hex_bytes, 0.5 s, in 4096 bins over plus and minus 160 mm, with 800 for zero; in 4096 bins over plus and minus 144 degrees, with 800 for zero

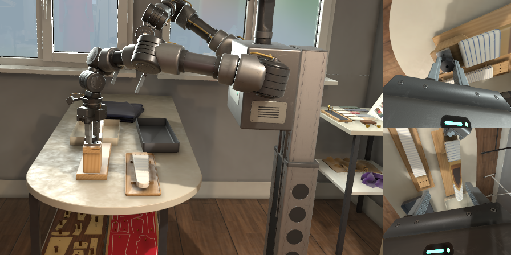R -238 304 1732, -33 94 -11, -93 -34 -15, 86. L -328 471 1552, 1 100 0, 45 0 89, 29. Base. Camera 614, 1 25 97, 100 -6 0

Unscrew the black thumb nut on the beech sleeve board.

80080080080080080037A8008007FE7FA80149BD45800800800
